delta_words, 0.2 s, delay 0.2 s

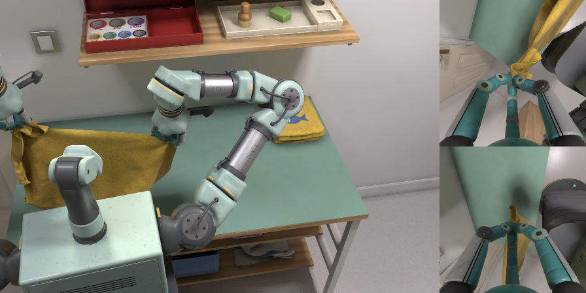R -115 813 859, -5 95 32, -36 28 -89, 1, tips 0 -6 147, 3 7 147, -10 4 141. L -474 714 802, -6 94 34, 93 17 -32, 1, tips 0 6 147, 7 -6 147, -8 -6 147. Base. Camera 1993, 1 70 71, 100 -1 0

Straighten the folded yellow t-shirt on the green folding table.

R right 1 down 29 near 10 tipnear 7 tipright 1 open 24t500527482i471478471m518492488 L right 1 down 31 near 7 tipnear 4 open 33t500473481i469519472m531519473
